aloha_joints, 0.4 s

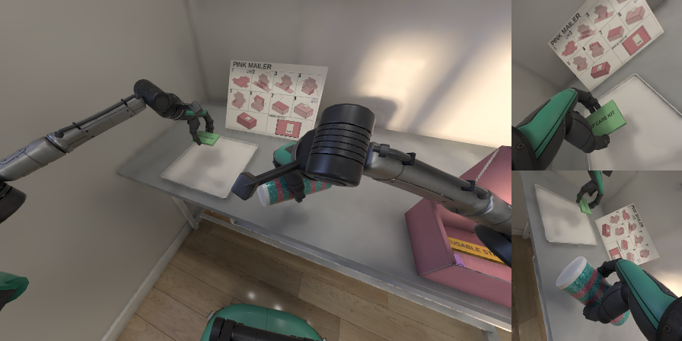R joints 73 30 -64 133 41 -105 51, 402 -13 961, 10 -18 -98, 89 46 1, 59, tips 15 10 124, 24 84 125, 7 85 125, -10 43 56, -22 42 51. L joints 72 61 -61 94 63 -58 21, 620 294 909, 6 0 -100, -98 19 -6, 50, tips 15 -12 124, 23 -78 125, 7 -77 125, -10 -42 56, -22 -42 51. Torso joints 215. Base. Head 10 38. Camera 154 15 1264, 67 14 -73, 17 -98 -3
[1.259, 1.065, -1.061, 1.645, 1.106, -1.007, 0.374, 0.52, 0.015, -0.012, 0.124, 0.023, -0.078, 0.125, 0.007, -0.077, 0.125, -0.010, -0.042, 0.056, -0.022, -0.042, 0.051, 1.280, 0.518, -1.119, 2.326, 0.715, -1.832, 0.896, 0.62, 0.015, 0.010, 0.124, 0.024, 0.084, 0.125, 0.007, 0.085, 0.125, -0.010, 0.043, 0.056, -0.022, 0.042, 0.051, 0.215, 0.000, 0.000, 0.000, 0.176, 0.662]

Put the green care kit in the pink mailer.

[1.158, 1.465, -0.974, 2.094, 1.263, -0.876, 0.378, 0.37, 0.016, -0.028, 0.122, 0.023, -0.070, 0.124, 0.006, -0.070, 0.123, -0.010, -0.042, 0.056, -0.021, -0.041, 0.051, 1.282, 0.517, -1.118, 2.327, 0.716, -1.834, 0.896, 0.46, 0.016, 0.033, 0.122, 0.023, 0.072, 0.124, 0.006, 0.073, 0.123, -0.011, 0.043, 0.056, -0.022, 0.042, 0.051, 0.215, 0.000, 0.000, 0.000, 0.177, 0.663]
